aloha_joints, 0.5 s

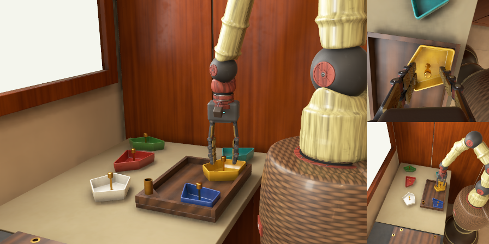R joints 52 3 46 111 0 21 50, 272 -311 78, 0 0 -100, -98 21 0, 54. Torso joints 255. Base. Camera 333 893 517, 5 -96 -26, -100 -5 -3
[0.911, 0.047, 0.795, 1.935, 0.004, 0.363, 0.864, 0.41, 0.255, 0.000, 0.000, 0.000]

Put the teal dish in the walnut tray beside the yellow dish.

[1.050, 0.066, 0.712, 1.856, 0.001, 0.503, 0.447, 0.41, 0.255, 0.000, 0.000, 0.000]
